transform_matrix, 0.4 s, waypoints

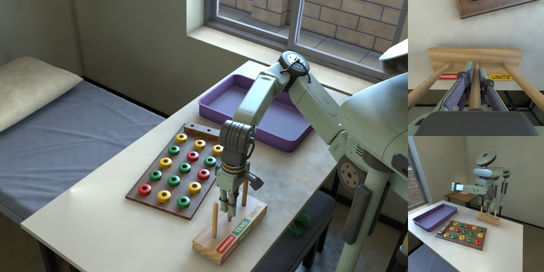R 384 320 98, 1 -1 -100, 40 -92 1, 11. Base. Camera -376 884 1065, 67 -42 -61, -51 -86 2
matrix: 0.916 0.401 0.010 0.384 0.401 -0.916 -0.005 0.320 0.007 0.009 -1.000 0.098; gripper: 0.011
base: 0.000 0.000 0.000

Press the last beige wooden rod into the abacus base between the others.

matrix: 0.916 0.402 0.019 0.384 0.402 -0.916 -0.011 0.320 0.013 0.017 -1.000 0.089; gripper: 0.000
